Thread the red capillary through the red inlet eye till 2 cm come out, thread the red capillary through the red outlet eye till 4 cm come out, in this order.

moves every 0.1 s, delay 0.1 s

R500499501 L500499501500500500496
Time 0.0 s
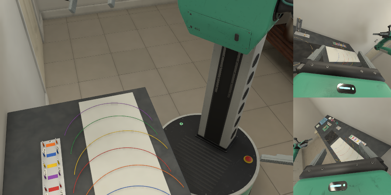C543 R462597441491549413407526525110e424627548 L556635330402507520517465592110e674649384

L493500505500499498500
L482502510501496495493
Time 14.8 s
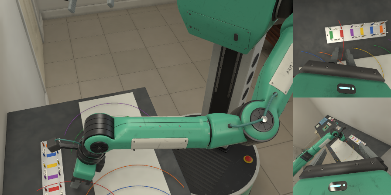C543 R462597441491549413407526525110e424627547 L451685364460592500501500600024e566640378

L501505503
hold
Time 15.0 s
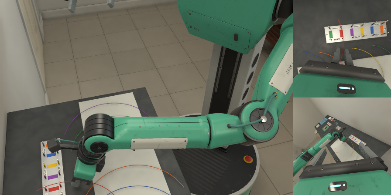C543 R462597441491549413407526525110e424627547 L451687365460592500500500600015e566641378

hold
L502499500500500501485
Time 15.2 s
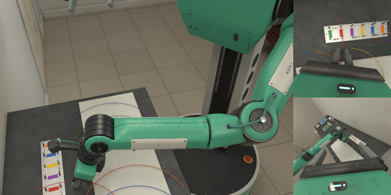C543 R462597441491549413407526525110e424627547 L451687365460592500499500600015e566641378

hold
hold
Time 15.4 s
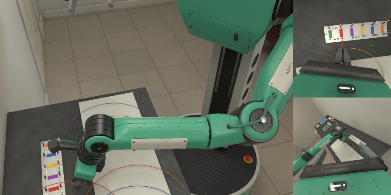C543 R462597441491549413407526525110e424627547 L451687365460591500499500600000e566642378

L501498501
hold
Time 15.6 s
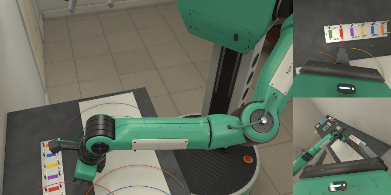C543 R462597441491549413407526525110e424627547 L451687365459591500499500600000e566642378

hold
hold
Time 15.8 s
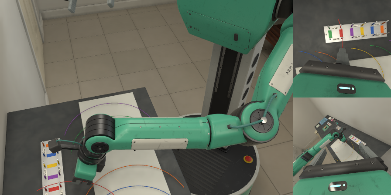C543 R462597441491549413407526525110e424627547 L451687365459591500499500600000e566642378

hold
L498499499499497500500
L494499499499493499500
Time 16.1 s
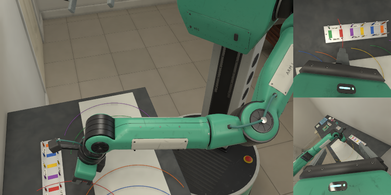C543 R462597441491549413407526525110e424627547 L451687365459591499499500600000e566642378

L490499500500492499500
L489499500500492500500
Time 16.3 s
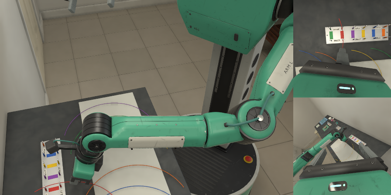C543 R462597441491549413407526525110e424627547 L449687365460592497493501600000e564641379

L491498498500493501500
L493498498500495501500
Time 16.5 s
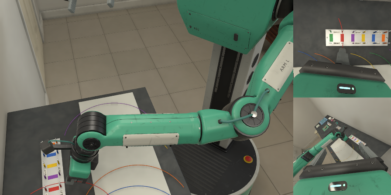C543 R462597441491549413407526525110e424627548 L446687365461592495487500599000e561640381

L497498499500497500500
hold
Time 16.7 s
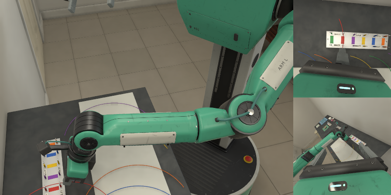C543 R462597441491549413407526525110e424627547 L445687364460592494484500599000e559639382

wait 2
L502500500500500500524
hold
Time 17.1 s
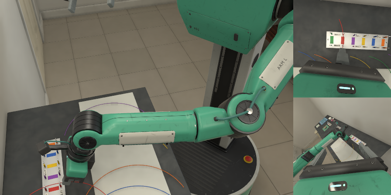C543 R462597441491549413407526525110e424627547 L445687364461592493484500599000e559639382

L501499501
hold
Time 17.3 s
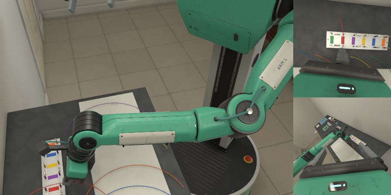C543 R462597441491549413407526525110e424627547 L445687364461592493484500599000e558639382

hold
hold
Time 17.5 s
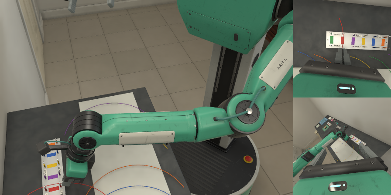C543 R462597441491549413407526525110e424627547 L445687364461592493484500599015e558639383

hold
hold
L503494500
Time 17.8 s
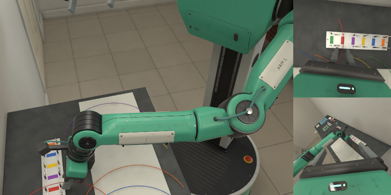C543 R462597441491549413407526525110e424627547 L445687364461592493484500599024e558639383

L506487501
L510475502500500500540
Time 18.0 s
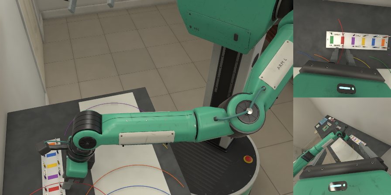C543 R462597441491549413407526525110e424627547 L445687364461592493483500599024e559639382

L513462503500500500540
L513455502500500500540
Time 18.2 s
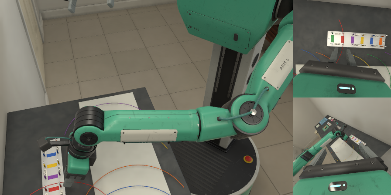C543 R462597441491549413407526525110e424627547 L447682365461592493483500599038e561638380

L511456502500500500540
L509463502500500500540
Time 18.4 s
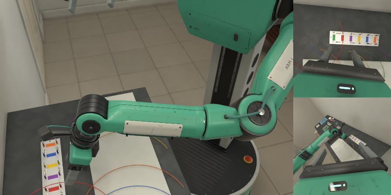C543 R462597441491549413407526525110e424627547 L449672365461592493483501599064e563634377

L506472502500500500540
L504483501500500500529e498496500
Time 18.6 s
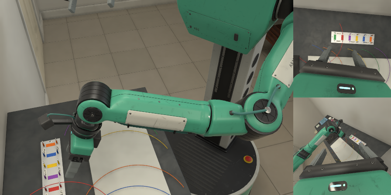C543 R462597441491549413407526525110e424627547 L451666365461592493483501599069e564631375

hold
L502498501
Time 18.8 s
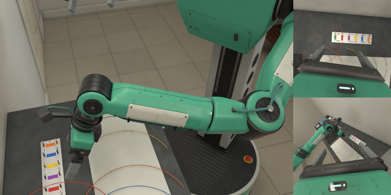C543 R462597441491549413407526525110e424627548 L451660365461592492483501599109e564630374

hold
hold
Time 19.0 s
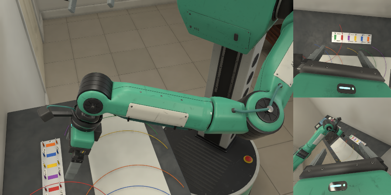C543 R462597441491549413407526525110e424627548 L452660366461592493483501599109e564630374

hold
hold
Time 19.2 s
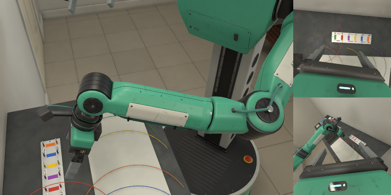C543 R462597441491549413407526525110e424627548 L452660366461592493483501599109e564630374

hold
hold
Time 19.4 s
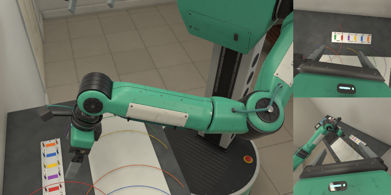C543 R462597441491549413407526525110e424627547 L452660366461592493483501599109e564630374

hold
hold
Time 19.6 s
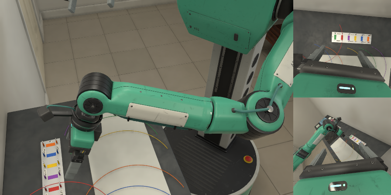C543 R462597441491549413407526525110e424627547 L452660366461592493483501599109e564630374

done
